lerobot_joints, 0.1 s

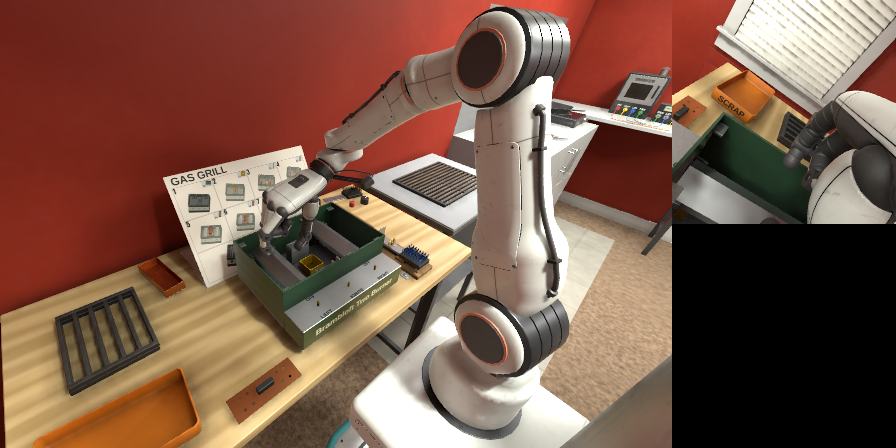R joints 13 18 111 -101 -91 80, 514 88 933, -2 27 -96, 0 96 27, 38, tips 21 26 167, 22 108 168, 9 62 105, -14 57 94, -30 55 85. Torso joints 459. Base. Camera 37 399 1401, 58 -58 -57, -67 -74 7
{"j1.pos": 12.8, "j2.pos": 17.8, "j3.pos": 110.6, "j4.pos": -100.6, "j5.pos": -91.5, "j6.pos": 80.0, "grip.pos": 28, "thumb_x.pos": 21.2, "thumb_y.pos": 25.7, "thumb_z.pos": 166.5, "index_x.pos": 21.8, "index_y.pos": 107.5, "index_z.pos": 168.4, "middle_x.pos": 8.8, "middle_y.pos": 61.7, "middle_z.pos": 105.0, "ring_x.pos": -14.1, "ring_y.pos": 57.1, "ring_z.pos": 93.6, "little_x.pos": -30.5, "little_y.pos": 55.5, "little_z.pos": 84.7, "t1.pos": 459.0, "forward.pos": 0.0, "left.pos": 0.0, "turn_left.pos": 0.0}

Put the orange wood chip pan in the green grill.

{"j1.pos": 12.8, "j2.pos": 17.8, "j3.pos": 110.6, "j4.pos": -100.5, "j5.pos": -91.6, "j6.pos": 80.0, "grip.pos": 29, "thumb_x.pos": 21.6, "thumb_y.pos": 23.2, "thumb_z.pos": 168.0, "index_x.pos": 21.3, "index_y.pos": 110.6, "index_z.pos": 170.3, "middle_x.pos": 8.8, "middle_y.pos": 61.7, "middle_z.pos": 104.7, "ring_x.pos": -14.1, "ring_y.pos": 57.4, "ring_z.pos": 93.7, "little_x.pos": -29.6, "little_y.pos": 55.8, "little_z.pos": 84.6, "t1.pos": 459.0, "forward.pos": 0.0, "left.pos": 0.0, "turn_left.pos": 0.0}
